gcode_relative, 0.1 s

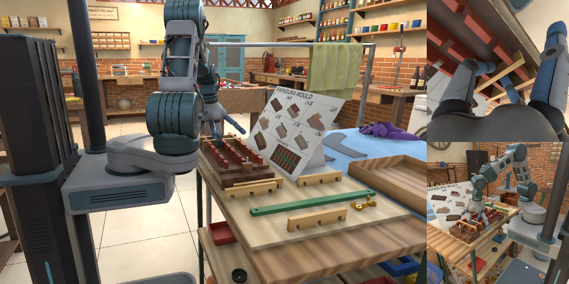R 369 234 864, 16 2 -99, -5 100 1, 21, tips 0 -20 158, 115 0 146, 0 20 157, -116 0 145. Base. Camera 123 -736 1187, 22 92 -31, 97 -23 -1

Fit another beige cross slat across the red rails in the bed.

G91 G1 X-1.5 Y-2.6 Z9.0 A0.0 B0.0 C0.0 S21.8
M100 (index) 2.2 0.0 -2.0
